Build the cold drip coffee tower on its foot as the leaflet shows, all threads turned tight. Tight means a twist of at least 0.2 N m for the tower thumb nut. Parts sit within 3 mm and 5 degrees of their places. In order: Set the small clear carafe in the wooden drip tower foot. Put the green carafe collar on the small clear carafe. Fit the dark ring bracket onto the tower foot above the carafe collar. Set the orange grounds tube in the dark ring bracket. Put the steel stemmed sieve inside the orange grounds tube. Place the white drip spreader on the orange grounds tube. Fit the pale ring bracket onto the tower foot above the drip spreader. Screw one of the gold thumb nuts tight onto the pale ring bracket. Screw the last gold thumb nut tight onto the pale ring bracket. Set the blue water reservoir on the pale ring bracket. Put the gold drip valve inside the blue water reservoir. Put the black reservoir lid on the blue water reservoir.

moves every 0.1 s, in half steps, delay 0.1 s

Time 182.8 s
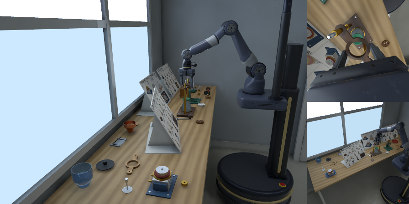C519 R559613660500600499580500440071e633511661

R503560500
R503556500
R501544501
R501532501
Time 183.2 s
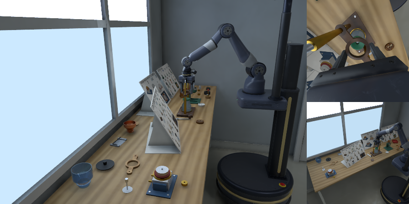C519 R559627660500600499580500440071e626516661

R503522500
R503514500
R501506501
hold
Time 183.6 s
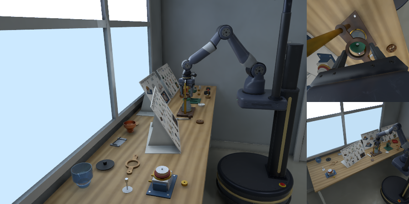C519 R559630660500600499580500440071e625517661

hold
R501500501500500500513
hold
R501498501
hold
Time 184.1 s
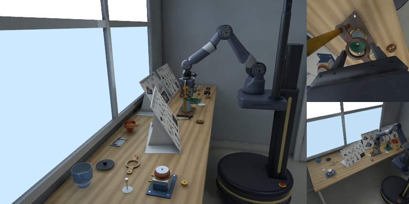C519 R559631660500600499580500440084e624518661

hold
hold
R503480500
R503462500
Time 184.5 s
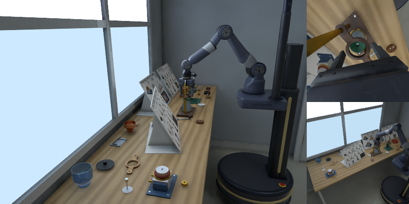C519 R559629660500600499580500440084e625517661

R501446501
R503440503
R502432507500498500500
R504428514501498499500
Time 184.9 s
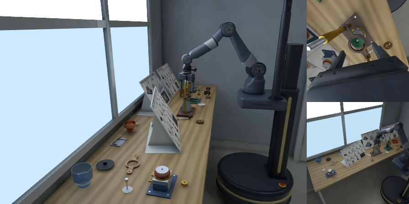C519 R559618660500600499580500440084e629513661

R505420534505494494500
R506414551511490491491
R507410565514488491500
R507418573514488491500
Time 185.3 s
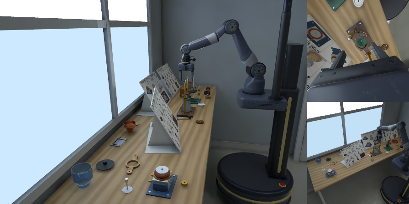C519 R560598670505600506584500446075e636509663

R507438589516486490500
R509468601518484489500
R509508604518486489500
R506538602518486492500
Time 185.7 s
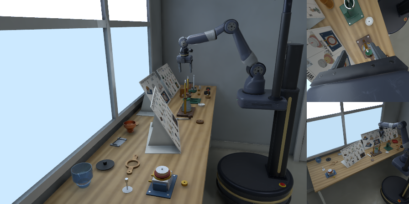C519 R561591690511598519589499455075e635509668

R505556597517486493500
R504562595515488495500
R506564593515488495500
R504562592515488495500
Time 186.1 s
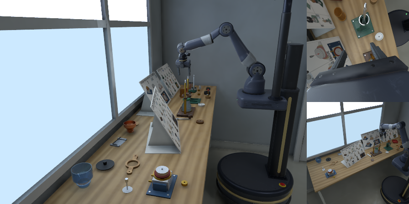C519 R562604712513594531593499464075e630515675

R504562592515488495500
R504562592515488495500
R504562595517488496500
R504562592515488498500
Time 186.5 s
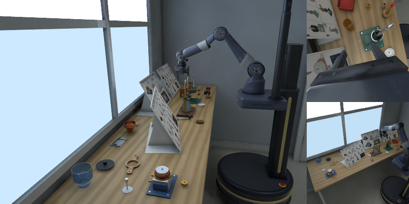C519 R562617732514589543596499472075e623522683

R506562590515488498500
R508560590515488498500
R511556582515488498500
R510548570513490498500
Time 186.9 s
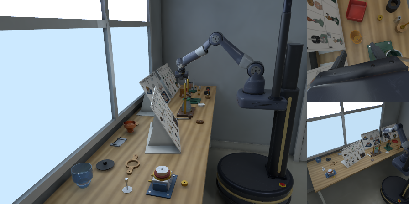C519 R563630751512584553598499480075e619531692

R507532549508492499500
R508522534507494501500
R505510515
hold
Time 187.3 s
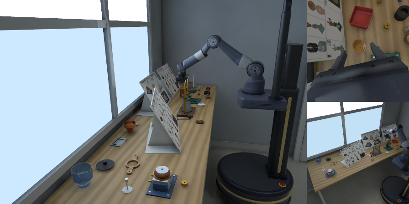C519 R564635759510581558599500484075e618535696

hold
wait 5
R502512504
R502526510
R505536515
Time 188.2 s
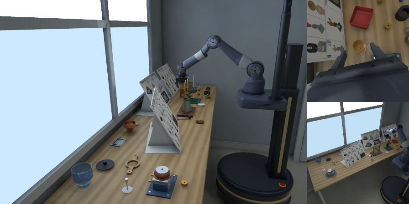C519 R564637760510581558599500484075e617537697

R504540517
R502538515
R502528513
R505524510
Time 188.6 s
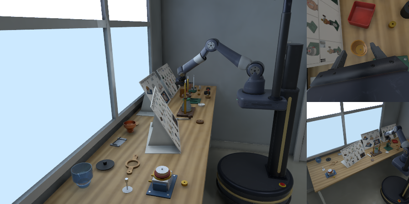C519 R564645763510581558599500484075e615542699

R505522510
R503522508
R502518507
R503510503
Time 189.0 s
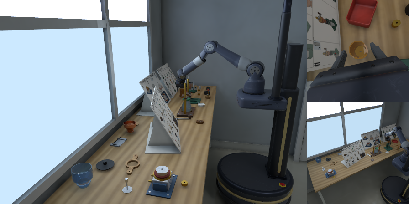C519 R565651766510581558599500484075e614547701

hold
hold
R500498500
R500498500500500500460
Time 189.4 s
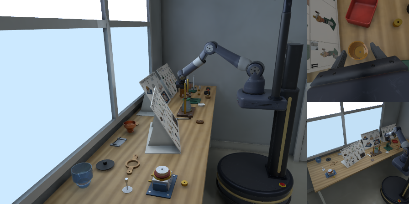C519 R565651766510581558599500484075e614547702

R501498499500500500460
R501498499500500500460
R503498500500500500460
R503500500500500500460
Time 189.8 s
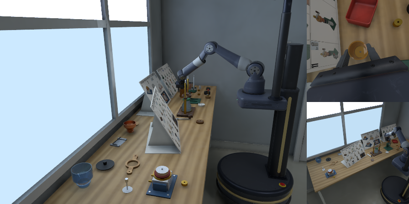C519 R565651766510581558599500484051e614547702

R503500500500500500490
R500500500500500500490
R500500500500500500490
hold
hold
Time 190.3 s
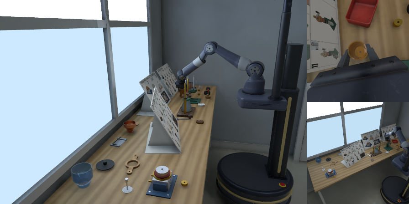C519 R565651766510581558599500484050e614547702

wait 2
R503480500
R501458496500498500500
R499432483500492500500
R494414468500484500500
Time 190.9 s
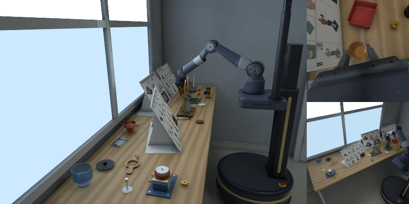C519 R565643764508581558599500487050e616541699

R492402458500478500500
R490400451500476500500
R491406444500476500500
R492410437499476499500
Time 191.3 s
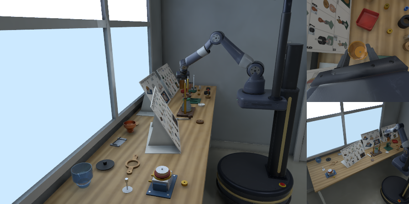C519 R562623754498581559600500504050e625524690

R491414425499474499500
R494424420500474500500
R495430412500474500500
R496436408500476500500
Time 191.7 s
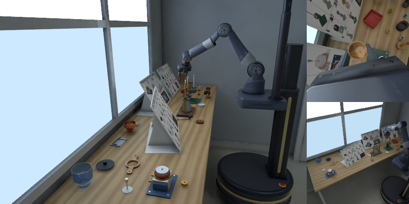C519 R561606736486581558597500524050e635512679

R494440407500476500500
R494438404499476501500
R496438405497476500500
R496438405499474499500
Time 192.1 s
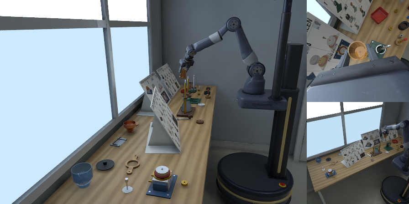C519 R560592716476581554591500541050e646503669

R496440405500474500500
R496440408500476500500
R494440407500476500500
R494440404500474500500
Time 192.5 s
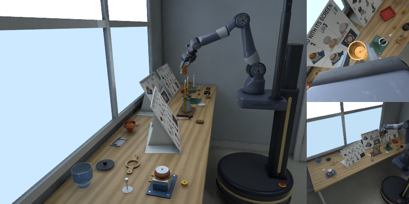C519 R559579695466580549582500558050e656499662

R495450403500472500500
R495464403499468499500
R493492408497464500500
R494524422499464501500
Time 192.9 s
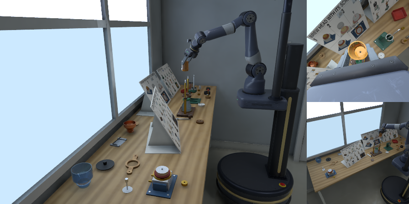C519 R558572673456581539566500575050e663497658

R495560442500464500500
R498588460500464500500
R500604479497468500500
R499606492497474500500
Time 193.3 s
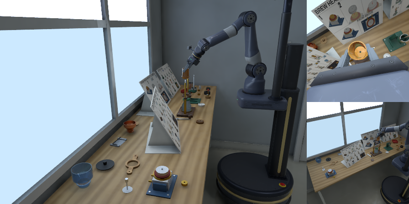C519 R557589663447581526544500590050e659498657

R500598497500478500500
R501586499500480500500
R503562500500486500500
R503540500500490500500
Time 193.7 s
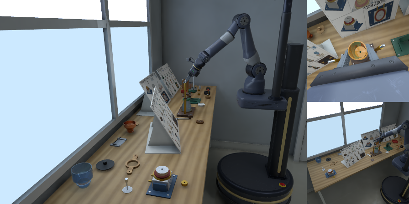C519 R556608663444581519531499595049e650501657

R503520500
hold
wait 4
R500498503
hold
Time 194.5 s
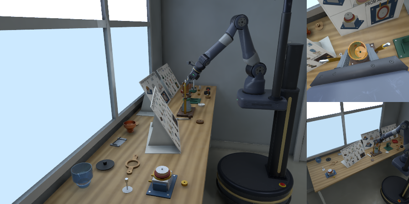C519 R556610663444581518529499596050e648502657

hold
hold
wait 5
R507506495499500501500
R512512489
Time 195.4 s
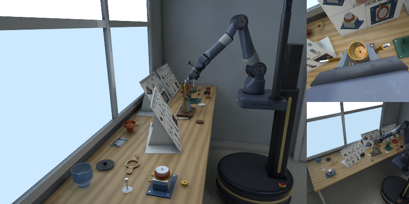C519 R556611663443581518529500596050e648502657

R511516488
R508514491
R505508497497500500500
hold
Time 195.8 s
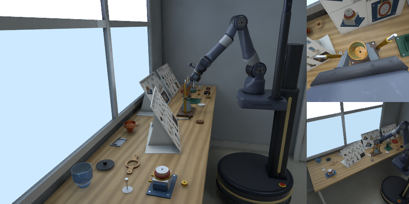C519 R558614660443580517529501596050e647503656

hold
hold
R500504500501500501500
R500510500503500500500
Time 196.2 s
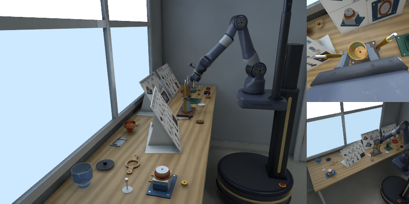C519 R558614661443580517529501596050e646503656

R501514501
R501514501
R503514500
R503510500
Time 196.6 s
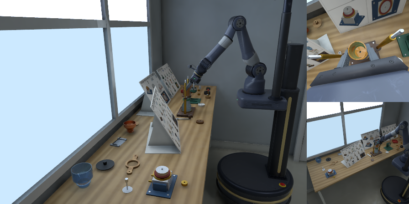C519 R558617660443580517529500596050e644504656

R501506501
hold
hold
R501502501500500500513
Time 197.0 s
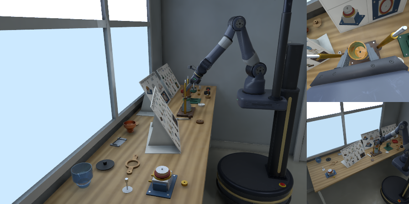C519 R558618660443580517529500596050e643504656

R501500501
hold
hold
hold
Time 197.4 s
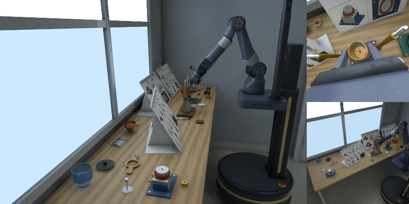C519 R558618660443580517529500596063e643504656

R507484501
R513470498
R524460494
R535462491
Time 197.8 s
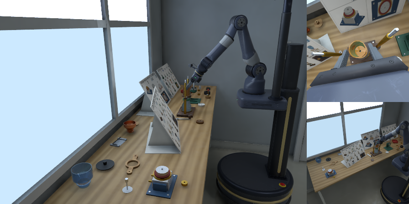C519 R561613660443580517529500596063e649502656

R554482484
R570506479503500500474
R570516479
R561516482
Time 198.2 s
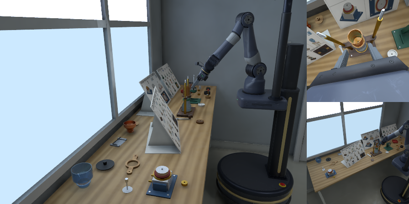C519 R572612656443580518529499596057e656499655

R546512487
R529510491
R514504496
hold
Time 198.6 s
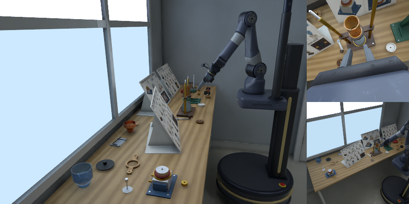C519 R581614653443580518529499596037e661498654

hold
hold
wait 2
B500503500
B500507500
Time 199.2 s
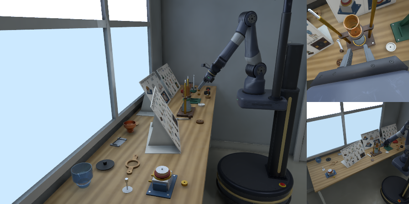C519 R581614653443580518529499596037e660497654

B500513500
B500519500
B500524500
B500529500
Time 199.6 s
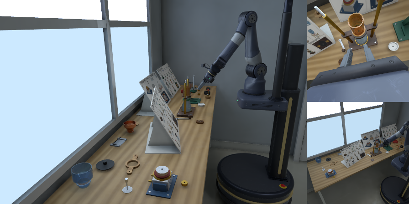C519 R579614647443580518529499596037e658497646

B500534500
B500539500
B500544500
B500548500
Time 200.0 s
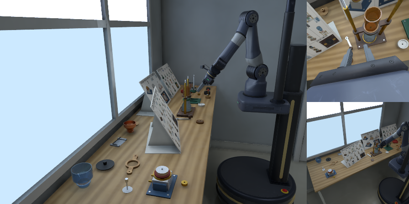C519 R574614632443580518529499596037e653497630

B500552500
B500555501
B500559501
B500562500
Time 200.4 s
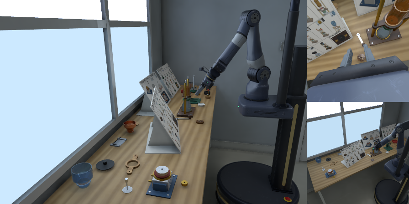C519 R568614613443580518529499596037e648497614

B500565500
B501568500
B501569500
B500570500
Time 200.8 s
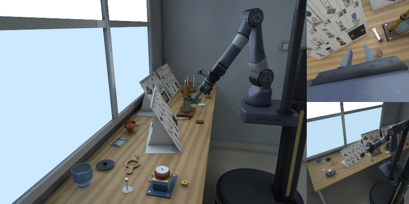C519 R560614586443580518529499596037e639497587

B500574500
B500574500
B500574500
B500574501
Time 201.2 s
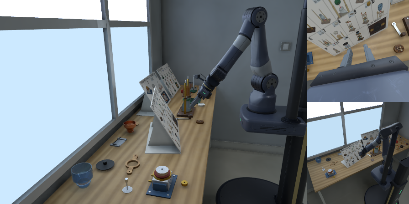C519 R550614556443580518529499596037e630497557

B500573501
B500573500
B500571500
B500570500
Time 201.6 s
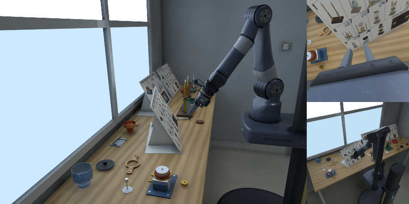C519 R539614521443580518529499596037e618498518

B500569500
B500566500
B500562500
B500561500
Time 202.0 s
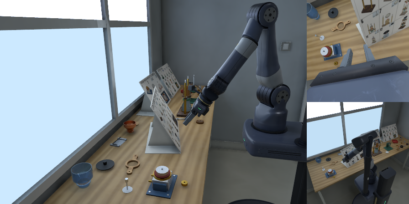C519 R532614496443580518529499596037e612498497

B500557500
B500553500
B500549501
B500545501
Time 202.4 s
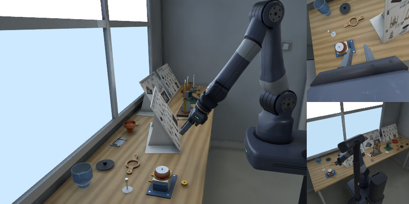C519 R524614470443580518529499596037e603497468

B500541500
B501536500
B501531500
B500526500
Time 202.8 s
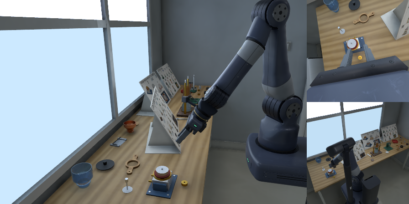C519 R518614453443580518529499596037e598497453

B500520500
B500515500
B500509500
B500504500
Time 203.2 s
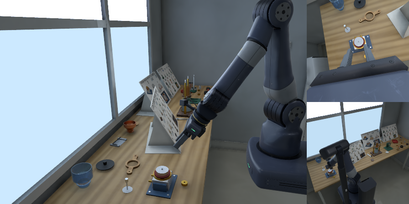C519 R516614446443580518529499596037e596497447

hold
hold
R487506502498506496500
R472514505497514492500
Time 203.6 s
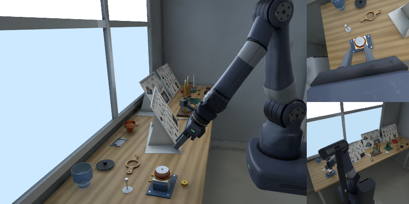C519 R516614445443580518529499596037e596497446

R456524504495520485500
R448528505492524482500
R445530505490526481500
R444530503489526482500
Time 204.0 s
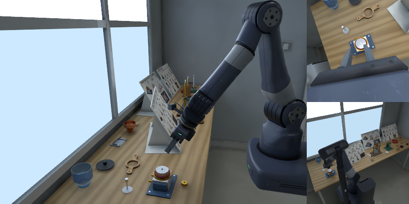C519 R505620446456587522544499590037e580504444

R443530501488526484500
R445530502488528484500
R442530502488528484500
R443530501486526485500
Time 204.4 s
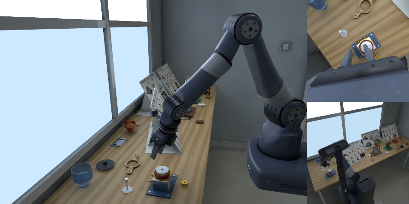C519 R493627445473594521561500579037e565513443

R442530502485526484500
R443528501484526485500
R442528499484528488500
R442528499484528488500
